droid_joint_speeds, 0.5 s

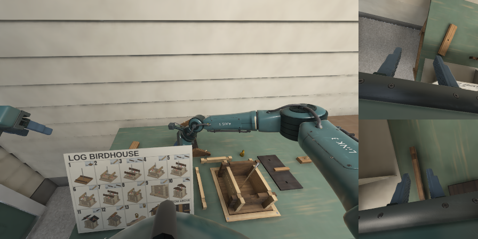R joints 84 27 -108 87 -76 44 -37, 486 -14 95, 1 49 -87, 100 -4 -1, 32. L joints 105 91 -88 117 -94 80 26, 428 423 328, 47 -1 -88, -2 -100 0, 63. Torso joints 500. Base. Head -5 38. Camera 115 -8 590, 78 -7 -62, -9 -100 0

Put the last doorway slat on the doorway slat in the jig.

[-0.03, 0.05, -0.04, 0.09, -0.07, -0.08, 0.05, 0.71, 0.00, 0.00, 0.00, 0.00, 0.00, 0.00, 0.00, 0.43, 0.000, 0.000, 0.000, 0.000, 0.00, 0.00]
